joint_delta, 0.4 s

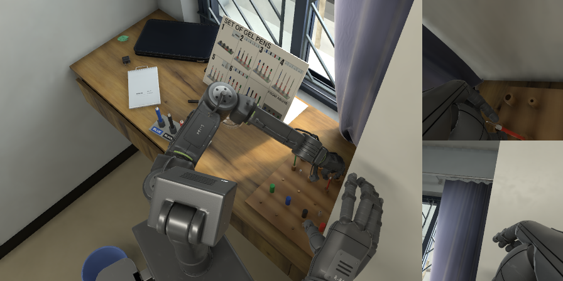R joints 55 143 14 123 -5 21 -154, 237 -122 1640, 53 74 -42, 65 -3 76, 81, tips 13 -10 103, 18 89 104, 3 90 105, -11 90 102, -24 88 86. L joints 92 41 -116 96 57 -37 53, 582 143 998, 0 0 -100, -92 39 0, 7, tips 13 -25 104, 13 -53 106, 5 -36 62, -8 -34 55, -18 -33 50. Torso joints 843. Base. Camera 5 -276 2165, 22 53 -82, 87 -49 -8

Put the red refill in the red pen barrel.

Rt500500500 L497499501499496501502494t500496500i501506500m500500500r500500500l500500500 B500500500
